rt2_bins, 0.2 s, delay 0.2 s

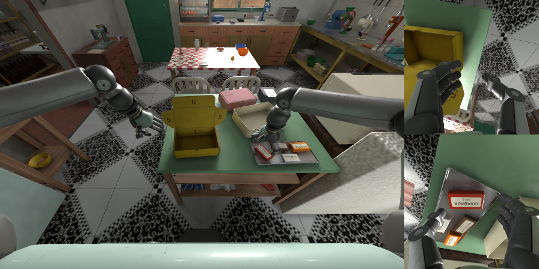R 562 -331 81, 11 -13 -99, 83 55 2, 101, tips 0 -60 145, 23 58 147, 0 59 147, -23 59 147. L 569 230 175, 20 -19 -96, -8 97 -21, 40, tips 0 30 145, 23 -28 147, 0 -28 147, -23 -27 147. Base. Head 0 49. Camera 134 0 660, 66 0 -75, 0 -100 0

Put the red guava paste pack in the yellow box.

0 128 127 128 128 128 128 48 128 128 128 128 128 128 128 128 128 128 128 128 128 128 128 128 128 128 173 128 128 128 128 128 128 128 128 128 128 128 128 128 128 128 128 128
